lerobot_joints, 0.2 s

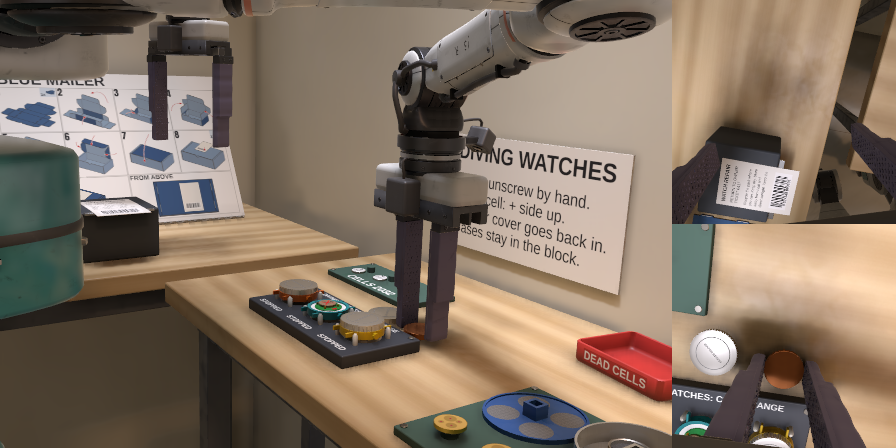R joints 93 48 -106 103 -92 76 -107, 453 -233 18, 0 0 -100, -31 -95 0, 37. L joints 101 40 -91 82 98 -98 43, 526 234 181, 0 0 -100, 0 -100 0, 128. Torso joints 342. Base. Camera -191 -619 277, 77 61 -20, 62 -78 3
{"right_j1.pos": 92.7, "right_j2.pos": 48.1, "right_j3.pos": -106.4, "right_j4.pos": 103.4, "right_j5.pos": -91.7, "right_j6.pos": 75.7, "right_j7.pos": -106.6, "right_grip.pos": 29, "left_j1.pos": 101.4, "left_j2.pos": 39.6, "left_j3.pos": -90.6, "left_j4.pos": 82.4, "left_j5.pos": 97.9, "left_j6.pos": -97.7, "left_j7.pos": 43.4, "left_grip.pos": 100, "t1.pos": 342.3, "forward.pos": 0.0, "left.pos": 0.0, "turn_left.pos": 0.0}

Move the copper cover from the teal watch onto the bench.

{"right_j1.pos": 92.4, "right_j2.pos": 47.9, "right_j3.pos": -106.5, "right_j4.pos": 103.2, "right_j5.pos": -92.0, "right_j6.pos": 75.4, "right_j7.pos": -106.5, "right_grip.pos": 37, "left_j1.pos": 101.3, "left_j2.pos": 39.6, "left_j3.pos": -90.6, "left_j4.pos": 82.4, "left_j5.pos": 97.9, "left_j6.pos": -97.8, "left_j7.pos": 43.4, "left_grip.pos": 100, "t1.pos": 342.3, "forward.pos": -0.2, "left.pos": 0.0, "turn_left.pos": 0.0}
